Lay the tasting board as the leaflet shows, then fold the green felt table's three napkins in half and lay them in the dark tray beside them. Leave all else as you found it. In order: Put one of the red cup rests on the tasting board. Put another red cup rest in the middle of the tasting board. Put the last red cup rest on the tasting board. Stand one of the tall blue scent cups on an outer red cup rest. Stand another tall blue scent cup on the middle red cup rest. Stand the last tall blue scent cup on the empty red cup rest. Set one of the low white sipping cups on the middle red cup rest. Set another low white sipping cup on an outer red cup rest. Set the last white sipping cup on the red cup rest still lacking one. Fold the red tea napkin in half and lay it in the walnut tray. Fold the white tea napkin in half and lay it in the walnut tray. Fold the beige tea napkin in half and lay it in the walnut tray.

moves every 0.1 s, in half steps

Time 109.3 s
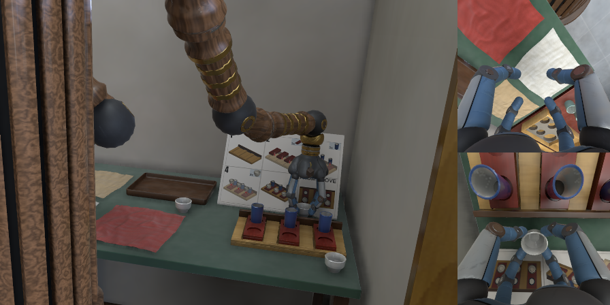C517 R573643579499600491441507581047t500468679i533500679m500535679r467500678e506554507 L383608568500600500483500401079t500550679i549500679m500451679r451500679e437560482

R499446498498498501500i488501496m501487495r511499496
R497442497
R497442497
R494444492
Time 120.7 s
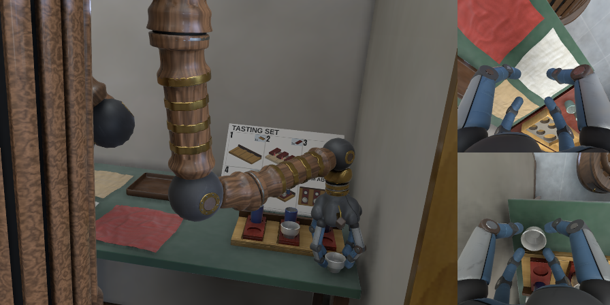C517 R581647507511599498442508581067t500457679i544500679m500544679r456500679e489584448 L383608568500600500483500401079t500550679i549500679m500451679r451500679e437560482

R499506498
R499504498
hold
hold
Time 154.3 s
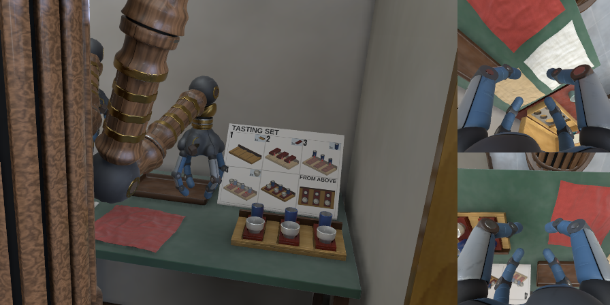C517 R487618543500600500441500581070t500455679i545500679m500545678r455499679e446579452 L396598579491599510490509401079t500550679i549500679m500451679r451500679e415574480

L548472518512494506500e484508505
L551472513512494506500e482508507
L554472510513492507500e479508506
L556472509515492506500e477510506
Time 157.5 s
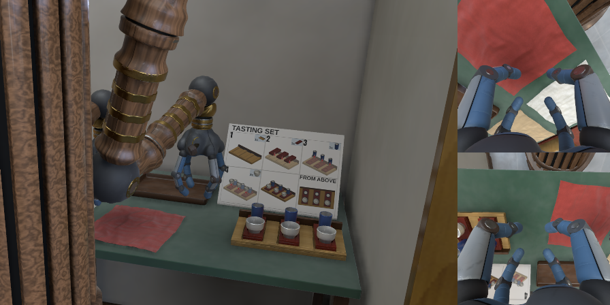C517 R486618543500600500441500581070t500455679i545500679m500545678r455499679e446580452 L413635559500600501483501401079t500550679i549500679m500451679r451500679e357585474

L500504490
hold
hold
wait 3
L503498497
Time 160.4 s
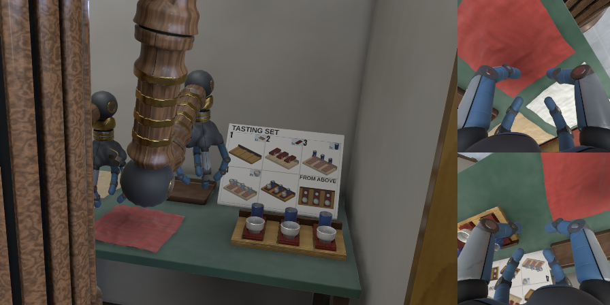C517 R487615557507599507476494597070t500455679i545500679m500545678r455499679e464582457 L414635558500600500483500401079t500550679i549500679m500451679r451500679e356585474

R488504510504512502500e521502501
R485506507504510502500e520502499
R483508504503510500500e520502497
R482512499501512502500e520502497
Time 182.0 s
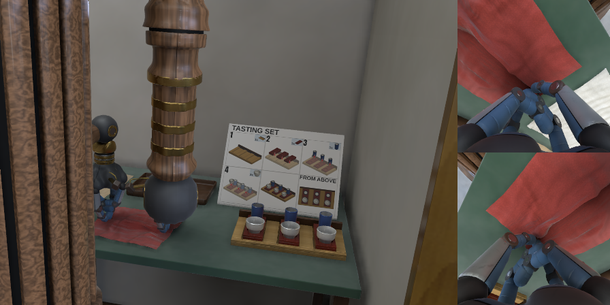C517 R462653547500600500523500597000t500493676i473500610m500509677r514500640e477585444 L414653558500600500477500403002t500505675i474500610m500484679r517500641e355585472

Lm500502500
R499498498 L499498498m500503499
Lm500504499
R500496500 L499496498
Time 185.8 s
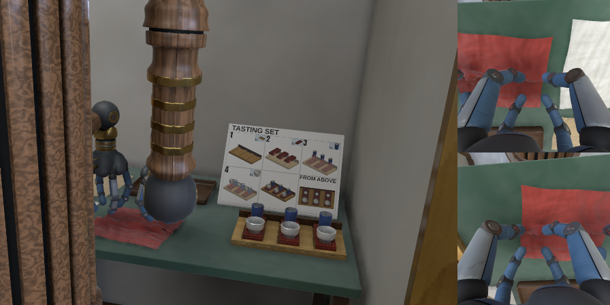C517 R460642547500600500448500585056t500462678i537500679m500538679r462500679e477585445 L415642558500600500416500446056t500538679i538500679m500462679r463500679e355585474

hold
hold
hold
R500500497t500495500i506500500m500505500r495500500 L502502499t500505500i505500500m500495500r494500500
R500504497 L502504499
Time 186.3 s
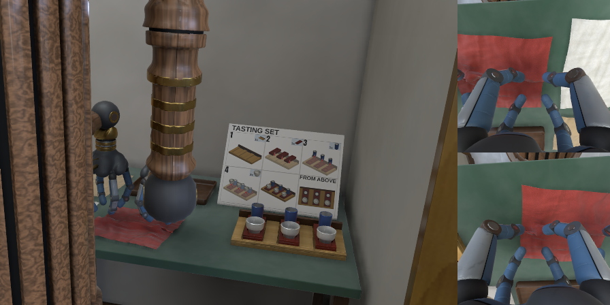C517 R460643547500600500447500585061t500459678i540500679m500540679r460500679e477585445 L415643558500600500415500447061t500540679i540500679m500460679r460500679e355585474

R499508498 L502508499
R499510498 L502510499
R497514497 L503514500
R498516494 L504516499
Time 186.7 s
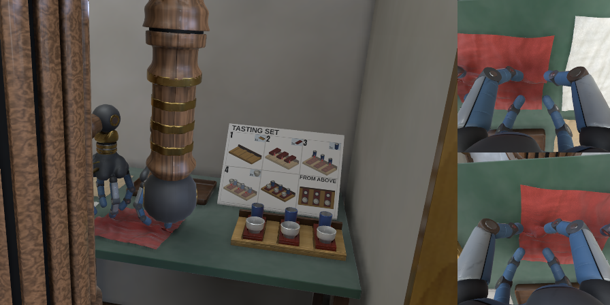C517 R459646547500600500447500585066t500457678i543500679m500543679r458500679e477585445 L416646558500600500415500447066t500542679i542500679m500457679r457500679e356585474

R499516496 L503516497
R497516497 L503516497
R497516497502500499500 L503516500
R499516496 L503516500
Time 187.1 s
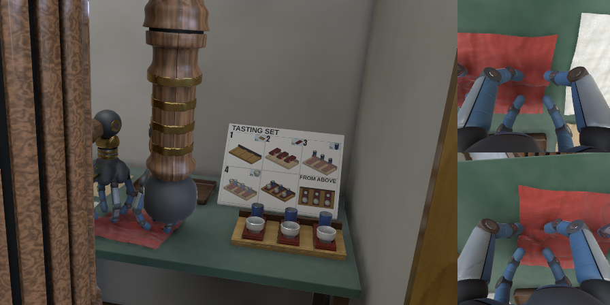C517 R459649547500600500447500585066t500457678i543500679m500543679r458500679e477585444 L417649558500600500415500447066t500542679i543500679m500457679r457500679e356585474

R499514496 L503514500
R497512497 L503512497
R497508497 L503508497
R500506497 L500506497
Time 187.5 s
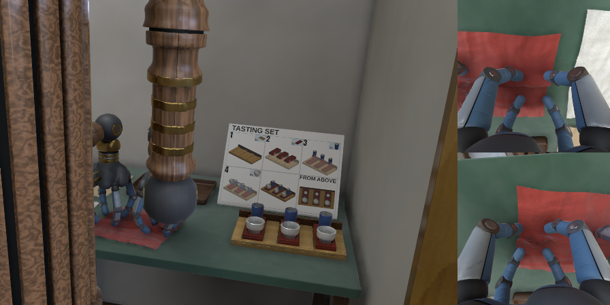C517 R458652546500600500447500585066t500457678i543500679m500543679r458500679e477585444 L417652558500600500415500447066t500542679i543500679m500457679r457500679e356585474

hold
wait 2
L502500499
R500502497 L502502499
R500506497 L500504500
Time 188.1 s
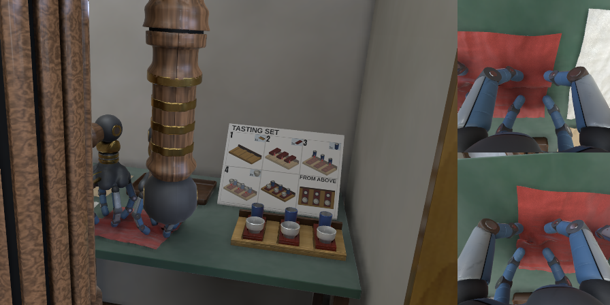C517 R459653546500600500447500585066t500457678i543500679m500543679r458500679e477585444 L417653558500600500415500447066t500542679i543500679m500457679r457500679e356585474

R499506498 L499504498
R500506500 L499504498
L499506498
Ri500501500 Lt500501500
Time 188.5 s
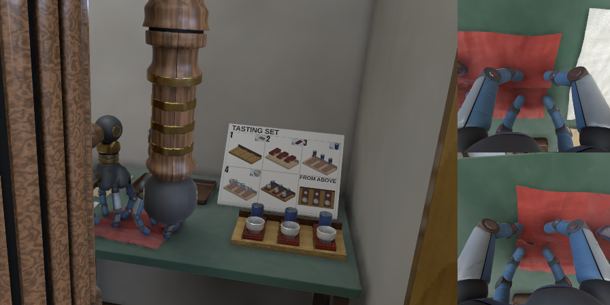C517 R458653546500600500447500585066t500457678i543499679m500542679r458499679e477585444 L417653558500600500415500447066t500542679i543500679m500457679r457500679e356585474

hold
Rr499501500
Rt500500501i499501501
Rr499502501
Rt500502500i497501500m500497500r503501500 Lt500501500
Rt500505498i492501498m500492498r509500498
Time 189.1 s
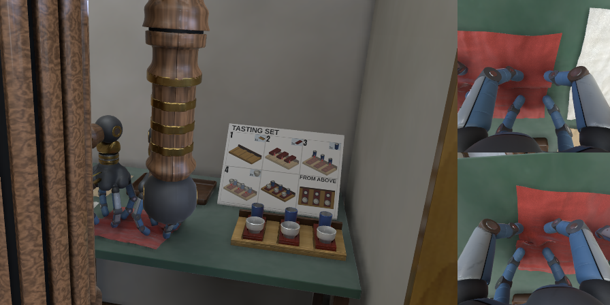C517 R459653546500600500447500585064t500458679i543499679m500541679r458500679e477585444 L417653559500600500415500447066t500543679i543500679m500457679r457500678e356585474

Rt500513495i482501493m500482493r519500493 Lt500496500i496500500m500504500r504500500
R500504497t500521491i470500486m500471486r530500486
Rt500524489i466500482m500467482r533500482 Lm500505500
R500500497t500518492i476500487m500476487r524500487 Lt500495500i495500500m500505500r504500500
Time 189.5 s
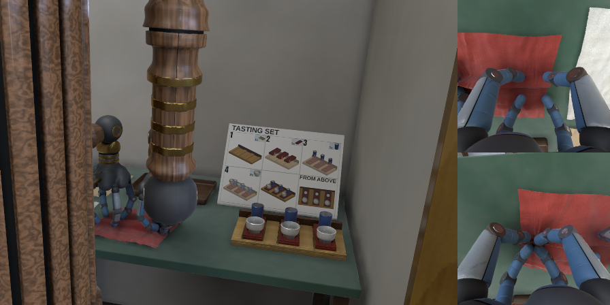C517 R459654546500600500447500585011t500482669i512499665m499512665r490499664e477585444 L417653559500600500415500447060t500540679i539500679m500461679r460500678e356585474

Rt500510496i487500494m500487494r513500494 L500504497m500505500r504500500
R500500497t500483510i520502513m501519513r479501514 Lt500495500i495500500m500505500r504500500
R499502498t500493506i506502507m501505506r493501508 Lt500495500i495500500m500505500r504500500
R499504498t500506498i490501496m501489495r508501497 L497506497t500495500i495500500m500505500r504500500
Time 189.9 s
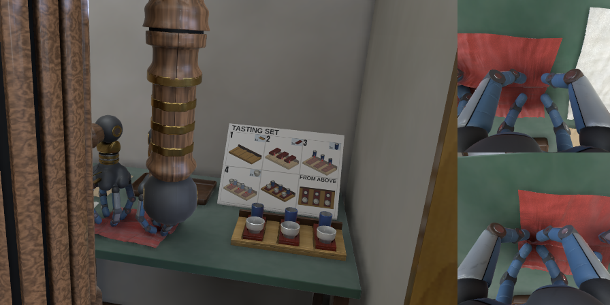C517 R458654546500600500447500585025t500475675i520500674m500520674r481500673e477585444 L417653559500600500415500447050t500534679i534500679m500465679r465500679e356585474

R500506497t500519490i473500483m500473482r526500483 Lt500495500i495500500m500505500r504500500
R502504499t500517491i476500485m500477485r523500485 Lt500495500i495500500m500506500r505500500
Rm501481488r518500489 Lt500495500i495500500m500501500r505500500
R500502500t500511494 L497506497t500495500i494500500r505500500
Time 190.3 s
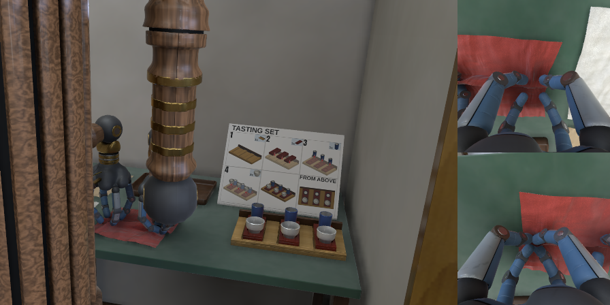C517 R459655546500600500447500585007t500484671i511497670m499511670r490501669e477585444 L417653559500600500415500447042t500529679i529500679m500467679r470500679e356585474

R499506498t500512494i481503487r519499488 Lt500495500i494500500r505500500
R500506497i480503487m501480487 L497504497t500495500i494500499r505500500
L499506498501500502500t500495500i499500499r505500500
Rt500513492i479503486m501479486r520499486 Lt500495500r505500500
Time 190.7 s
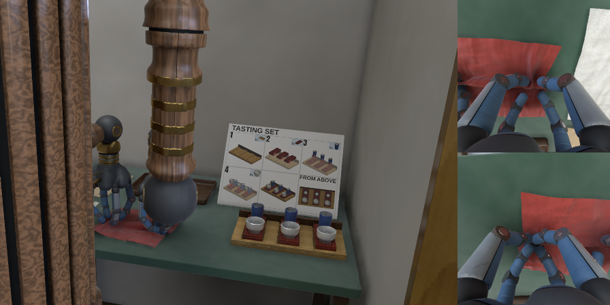C517 R459655546500600500447500585007t500485672i511497671m499511671r490501670e477585444 L417653558500600500415500447037t500523679i526499679m500467679r475500679e356585474

Lt500497500r505500500
R500506497r521499486 Lt500501500r506500500
Lr506500499
Lr506500499
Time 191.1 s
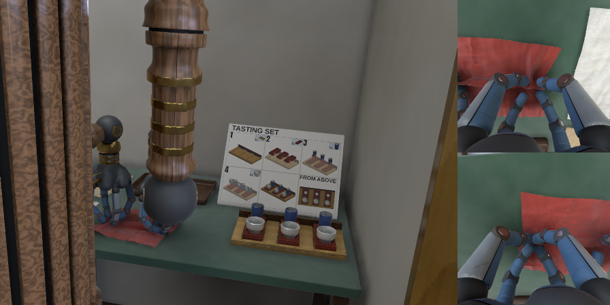C517 R459655546500600500447500585007t500485672i511497671m499511671r490501670e477585444 L417653558500600500415500447036t500522679i527499679m501467679r481500679e356585474

Ri479503485m501478485 Lr506500500
R500504497t500514492 Lr505500500
Lr506500500
R500506497 L497504497r506500499
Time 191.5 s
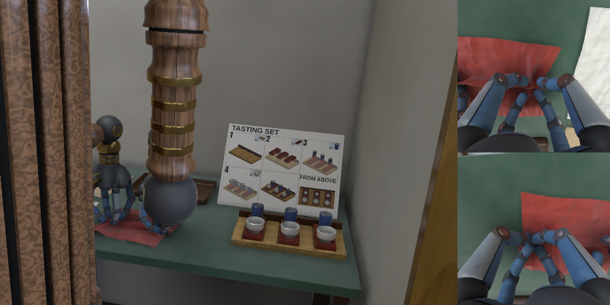C517 R459655546500600500447500585007t500485673i511497671m499511671r490501671e477585444 L417653559500600501415500447036t500523679i527499679m501467679r486499680e356585474

Rr522499485 Lr506501499
Ri478503484 Lr506501499
L497506497r506501500
R499504498 Lr507500501
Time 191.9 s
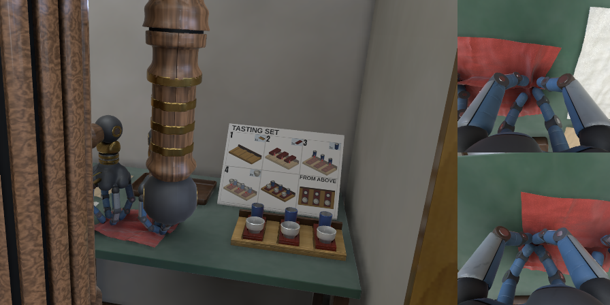C517 R459655546500600500447500585007t500485673i511497671m499511671r490501671e477585444 L417653559500600501415500447036t500523679i527499679m500467679r492500680e356585474

Lr507500501
R500506497t500515491 Lt500495498i493501497m500508497r510500496
L501508494t500484492i479501489m500523489r522501482
Rm501477484 L501506494t500475485i466500479m500535480r534501468
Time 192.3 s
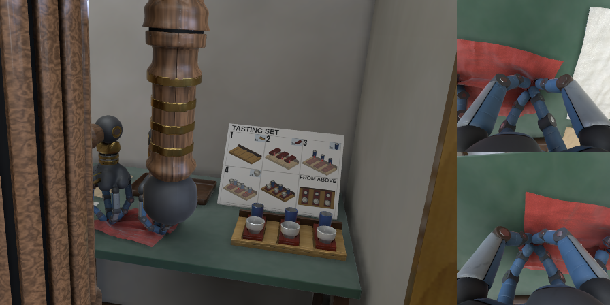C517 R459655546500600500447500585006t500485673i511497671m499511671r490501671e477585444 L417653559500600501415500447018t500517677i521499676m501479674r501498678e356585474

Lt500476484i466500477m499532479r534502467
L499504498t500479486i469501480m499524484r534503470
Ri477503484 Lr534503471
L497504500
hold
Rr523499484
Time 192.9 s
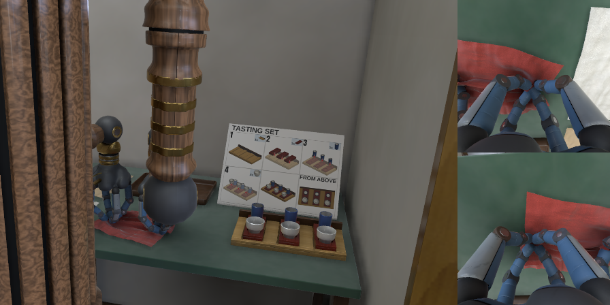C517 R459655546500600500447500585006t500485673i510497672m499511672r490501671e477585444 L417654558500600500415500447014t500515676i519499674m501483672r500497677e356585474

L499506498
hold
hold
hold
L497504500
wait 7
L499506498
hold
hold
L497504500
hold
hold
hold
hold
hold
hold
R500504497
R500500497 L499502498
R502498499t500515490 L499498498
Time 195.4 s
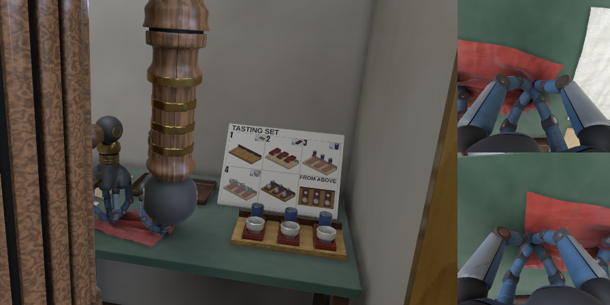C517 R458654546500600500447500585007t500485673i511497672m499511672r490501671e477585444 L417653558500600500415500447014t500515676i519499674m501483672r500497677e356585474

R502496499m501476483 L497496500
R500494497i477503483 L496494498
R500492497 L497490497
R500488497 L500488497
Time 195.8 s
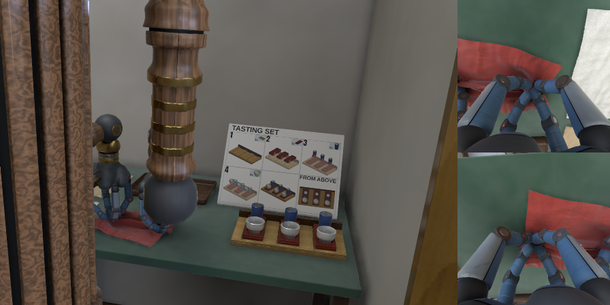C517 R458653546500600500447500585006t500485673i510497672m499511672r490501671e477585444 L417652558500600500415500447013t500515676i519499674m501483672r500497677e356585474

R500486497 L502488499
R500488497 L500488500
R502488499 L499486498
R502486499 L499486498
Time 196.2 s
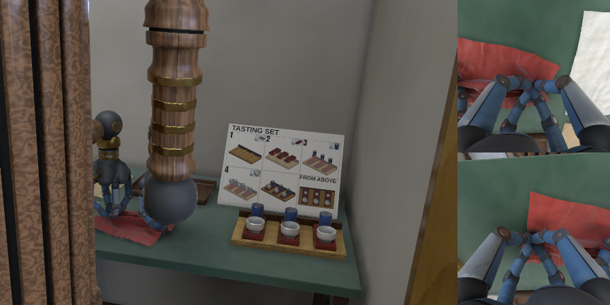C517 R459650546500600500447500585006t500485673i510497672m499511672r490501671e477585444 L417649558500600500415500447013t500515676i519499674m501483672r500497677e356585474

R500484497 L499486498
R499486498 L499486498
R500488500 L500488497
R502490499 L500490497
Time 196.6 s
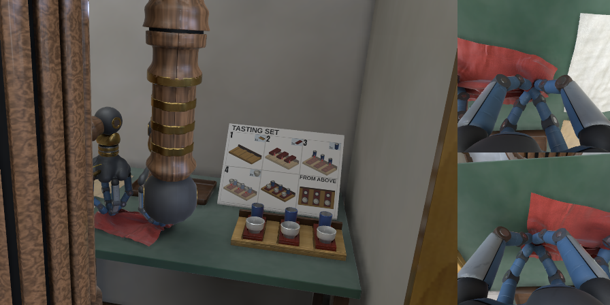C517 R458647546500600500447500585006t500485673i510497672m499511672r490501671e477585444 L417647558500600500415500447013t500515676i519499674m501483672r500497677e356585474

R502492496 L500492500
R500496497
L499498498
hold
hold
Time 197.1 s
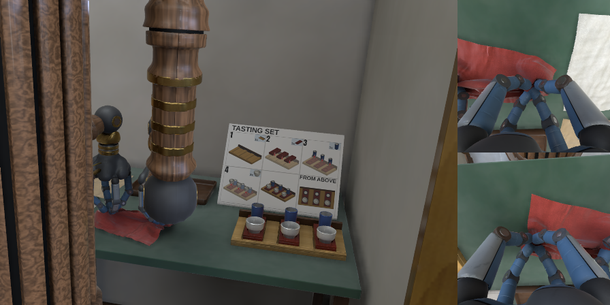C517 R458647546500600500447500585006t500485673i510497672m499511672r490501671e477585444 L417646559500600500415500447013t500515676i519499674m501483672r500497677e356585474

R502494499503500500500 L500494497
R502486499 L500486497503498500500
R502478499504498499500 L502480499504498499500
R503474500506498498500 L502474499506498498500
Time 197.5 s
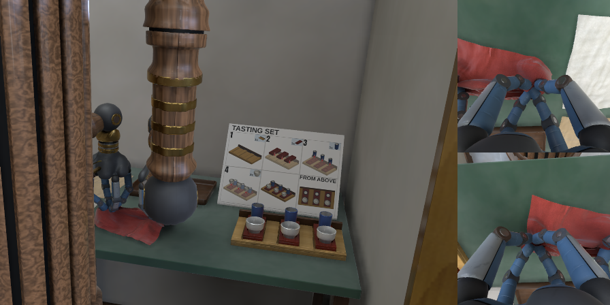C517 R459644547500600502447498585006t500485673i510497672m499511672r490501671e477585443 L417643559500600502416501446013t500515676i519499674m501483672r500497677e356585474

R503468503507498499500 L502468499507498499500
R503462503507498499500 L502464499509498498500
R505460506509498498500 L503462500509496498500
R505462509509498498500t500516490 L504464505507496499500
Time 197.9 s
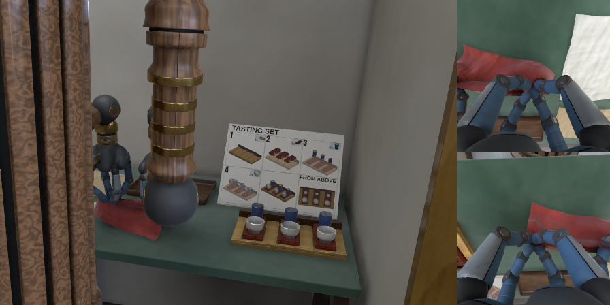C517 R459637548501600508445494583006t500485673i510497672m499511672r490501671e477585442 L418636559502600508417506445013t500515676i519499674m501483672r500497677e354585473

R506464511509496498500 L505464509507498499500
R507464515509496498500 L506464511509498498500
R508466517507498499500 L507466512509498498500
R509466518506498498500i476503482r524499483 L507468515509498498500
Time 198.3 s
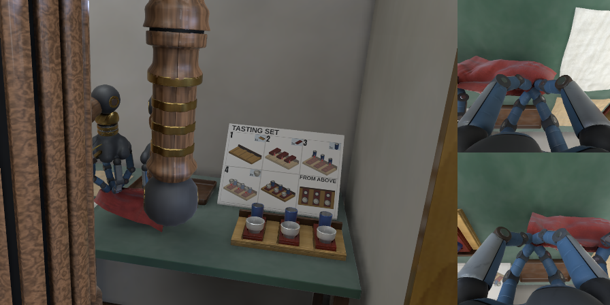C517 R461629552502599514443489582006t500486673i510497672m499511672r490501671e477585442 L419628562503599514418510444013t500516676i519499674m501483672r500498677e355585473

R509468521507498497500 L508468517509498498500
R509468524509498498500 L508468517509498498500
R510470522509498498500m501475483 L508470519507498499500
R510472522509498498500 L509472521507498499500
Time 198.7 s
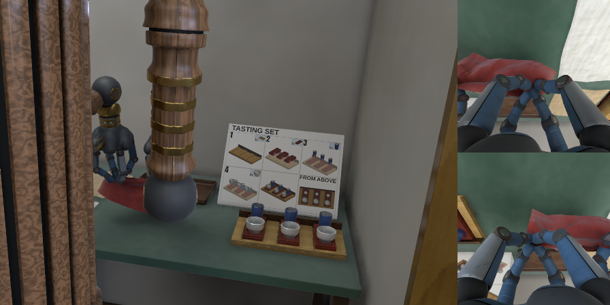C517 R463622557503598520442486580006t500486673i510497672m499511672r490501672e477585445 L421622566504598519419514444013t500516676i519499674m501483672r500498677e358585475

R510474525509500498500 L509474524509498498500
R510476528506500498500 L508478527509498498500
R509482531506498498500 L508482529507498499500
R510488535506498498500 L508488532507498499500
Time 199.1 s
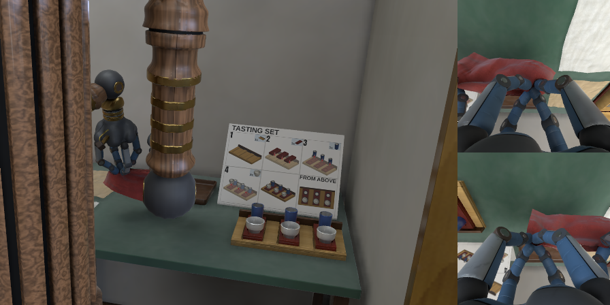C517 R465617564504597525441482579006t500485673i510496673m499511672r490501672e476584449 L423617573504597525420518443013t500516676i519499674m501483672r500498677e361585477

R510492535507500499500 L509492534
R510496535507500499500 L509494534506500498500
R510498535506498498500 L508496532507500499500
R509496537506498498500 L508496532507498499500
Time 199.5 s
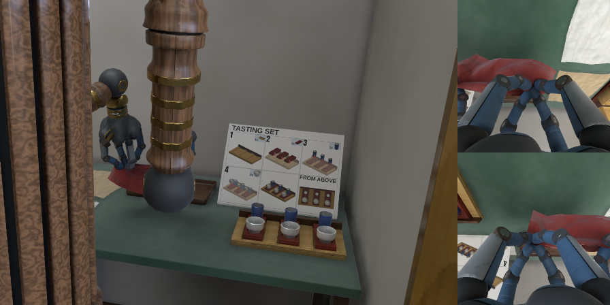C517 R467617573505596529440480577006t500485673i510496673m499511672r490501672e475584454 L425616581505596529420521444013t500516676i519499674m501483672r500498677e366585481

R508496535m501475482 L509496534
R509496534504500499500 L509496534506500498500
R509496531507500499500 L508496529506500498500
R507496525 L505498522504498499500
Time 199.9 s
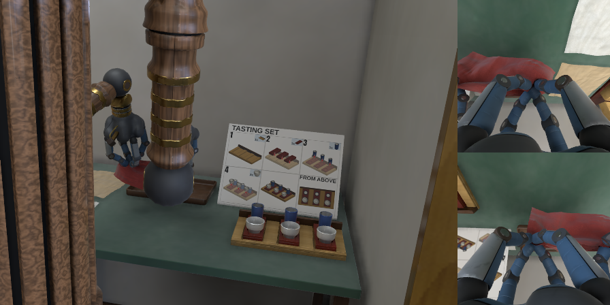C517 R469616581506595532440478577006t500485674i510496673m499511672r490501672e474583459 L427616588506595532421524444013t500516676i519499674m501483672r500498677e370585484

R507496518504500499500 L504496517
R504496512 L502496512503500500500
L501498504
hold
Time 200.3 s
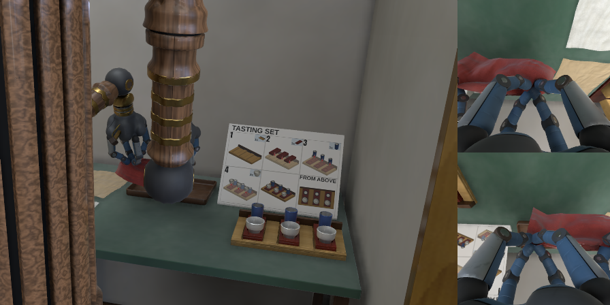C517 R470616584506594534440476576006t500485674i510496673m499511672r490501672e474582461 L427615592506594533421525444013t500516676i519499674m501483672r500498677e372585485

R500500497
hold
hold
hold
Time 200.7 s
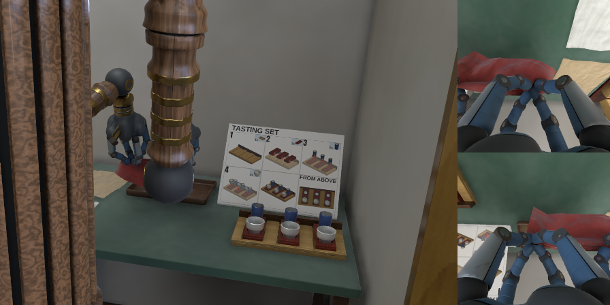C517 R470616584506594534440476576006t500485674i510496673m499511672r490501672e474582461 L427615592506594533421525444013t500516676i519499674m501483672r500498677e372585485

hold
hold
hold
hold
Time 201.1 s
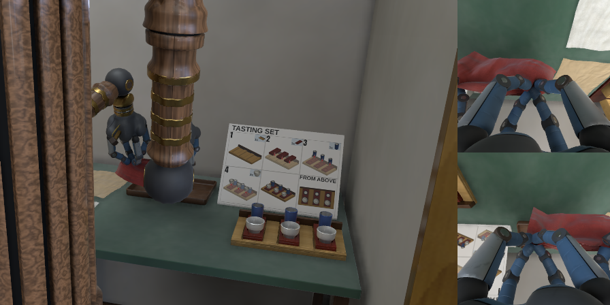C517 R470616584506594534440476576006t500485674i510496673m499511672r490501672e474582461 L427615592506594533421525444013t500516676i519499674m501483672r500498677e372585485

hold
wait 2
R501498504 L501498504
R503498513 L503498513502500499500
R505498522502500499500 L505500522
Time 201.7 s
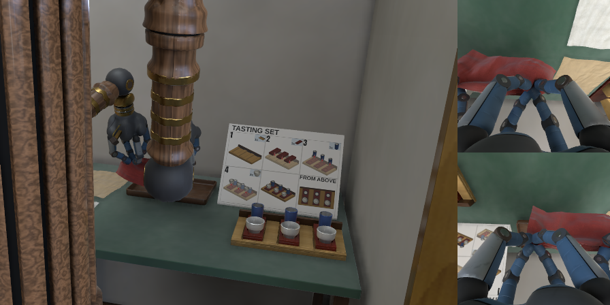C517 R470616586506594534440476576006t500485674i510496673m499511672r490501672e474582463 L428615594506594534421525444013t500516676i519499674m501483672r500498677e372585486

R508498529 L505500529503500500500
R509500537503498500500 L507500538
R509500544504498499500 L507498543504500499500
R509498547504500499500 L509498547
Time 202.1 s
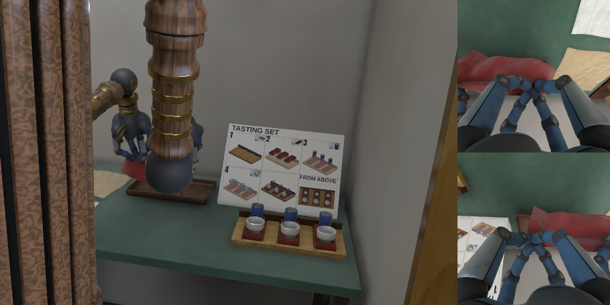C517 R472616595506593536439475575006t500485674i510496672m499511672r490501672e473580469 L429616603507593535421527445013t500516676i519499674m501483672r500498677e377584490

R511498545 L511500545504500499500
R511498545504500499500 L509498544
R511498545 L508498545504498499500
R509500544504500499500e490484539 L508498545
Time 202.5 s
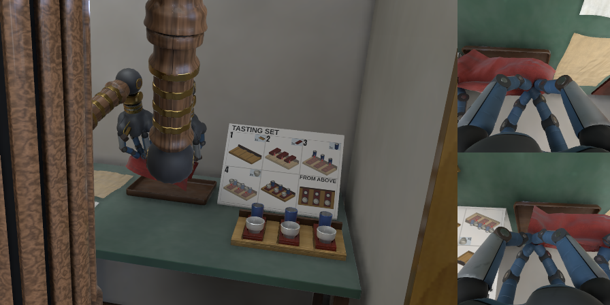C517 R474616606507593537439474575006t500485674i510496672m499511672r490501672e473577477 L432616613507593537421528445013t500516676i519499674m501483672r500498677e383582496

R509498547 L511498545506500501500
R508500545503500500500 L509498547e534488527
R511498545504500499500 L508500545504500499500e534486527
R509498544504500499500 L509498544504500499500
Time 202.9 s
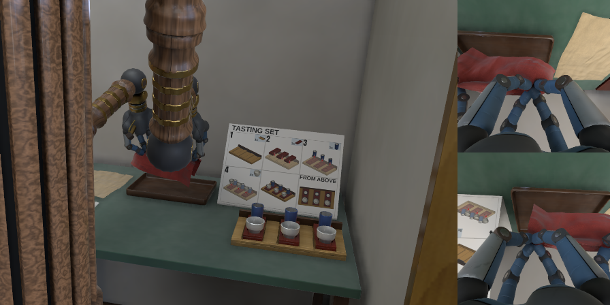C517 R476617617507592539439473574006t500485674i510496672m499511672r490501672e471573485 L433616624507592539421529446013t500516676i519499674m501483672r500498677e390580502

R509498544504500499500 L509498544504500499500
R511498545504500499500 L509500544504500499500
R511498545504500499500 L508498545504500499500
R509500544504500499500 L509498547506500501500
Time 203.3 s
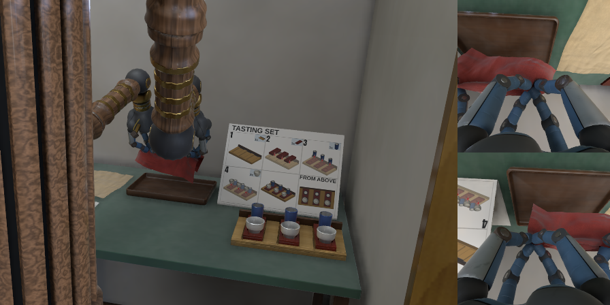C517 R478617627507591541439472574006t500485674i510496672m499511672r490501672e471568493 L435616635508591541421531447013t500516676i519499674m501483672r500498677e395577509

R509500544504500499500t500517489 L509498547
R508498545504500499500 L509498544504500499500
R508498545504500499500 L509498544506500498500
R509498544506500501500 L508500545
